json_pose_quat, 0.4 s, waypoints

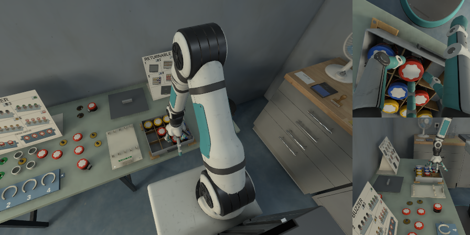R 435 16 850, -2 0 -100, 42 91 -1, 51, tips 0 -33 147, 104 -34 137, 19 27 147, -20 28 147, -109 -35 133. Base. Camera 11 163 1687, 54 -19 -82, -33 -95 0
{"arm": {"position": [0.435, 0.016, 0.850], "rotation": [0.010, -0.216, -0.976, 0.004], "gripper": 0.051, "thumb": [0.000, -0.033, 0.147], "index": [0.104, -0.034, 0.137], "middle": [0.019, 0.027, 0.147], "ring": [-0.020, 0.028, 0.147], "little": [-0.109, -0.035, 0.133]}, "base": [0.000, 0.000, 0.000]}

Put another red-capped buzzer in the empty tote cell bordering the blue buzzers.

{"arm": {"rotation": [0.009, -0.216, -0.976, 0.004], "gripper": 0.054, "thumb": [0.000, -0.034, 0.147], "index": [0.105, -0.034, 0.136], "middle": [0.021, 0.029, 0.147], "ring": [-0.021, 0.029, 0.147], "little": [-0.110, -0.035, 0.132]}}
